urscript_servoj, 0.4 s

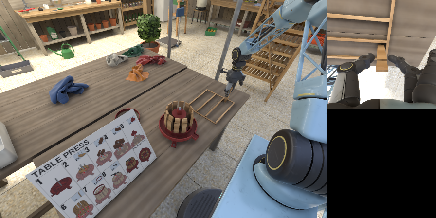R joints 71 46 18 100 -27 39 55, 410 -592 94, -5 -4 -100, -3 -100 4, 37, tips 0 -31 176, 30 124 158, 0 29 178, -30 124 157. Torso joints 553. Camera 219 372 744, 46 -55 -70, -76 -65 2
servoj([1.2399, 0.8026, 0.3129, 1.7380, -0.4706, 0.6754, 0.9589])
rq_move(193)
set_thumb([0.000, -0.031, 0.176])
set_index([0.030, 0.124, 0.158])
set_middle([0.000, 0.029, 0.178])
set_ring([-0.030, 0.124, 0.157])
set_torso([0.553])

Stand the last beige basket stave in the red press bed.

servoj([1.3415, 0.7914, 0.4357, 1.7784, -0.5963, 0.6542, 0.5992])
set_thumb([0.000, -0.032, 0.176])
set_index([0.030, 0.124, 0.157])
set_ring([-0.030, 0.125, 0.157])
set_torso([0.554])
